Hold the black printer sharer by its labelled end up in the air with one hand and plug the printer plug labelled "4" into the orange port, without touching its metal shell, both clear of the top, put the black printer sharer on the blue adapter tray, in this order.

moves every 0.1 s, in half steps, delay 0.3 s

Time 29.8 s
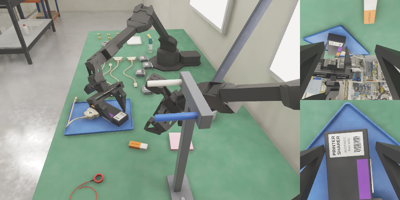C537 R471632396539587471433506426066 L498619367440574529456500410066

R518414526
hold
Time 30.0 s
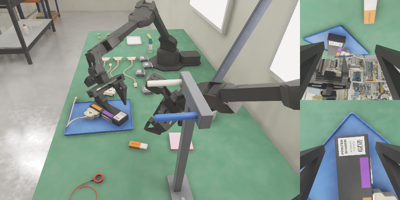C537 R472626397539587470433505426066 L498619367440574529456500410066

hold
hold
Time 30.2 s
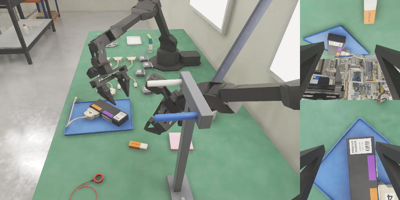C537 R475619402539587470433504426066 L498619367440574529456500410066

hold
hold
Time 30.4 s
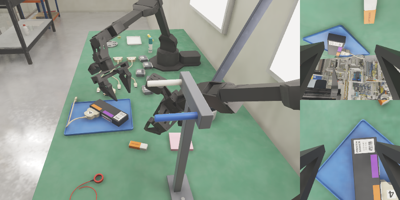C537 R476618402539587470433504426066 L498619367440574529456500410066

hold
hold
